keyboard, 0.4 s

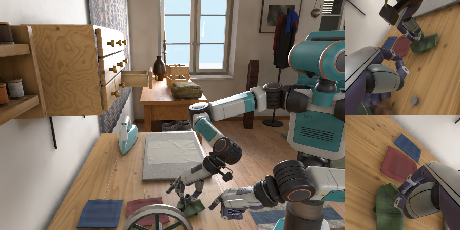R 55 527 671, -9 100 0, -100 -9 3, 2, tips 21 52 116, 22 70 123, 4 68 123, -14 120 112, -32 109 94. L 159 480 522, -16 99 1, 85 14 -51, 0, tips 33 -78 94, 29 -110 116, 5 -29 74, -8 -26 69, -19 -28 64. Camera 570, 0 31 95, 100 0 0

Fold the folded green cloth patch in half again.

R> a7 r21 q6 l2 x2
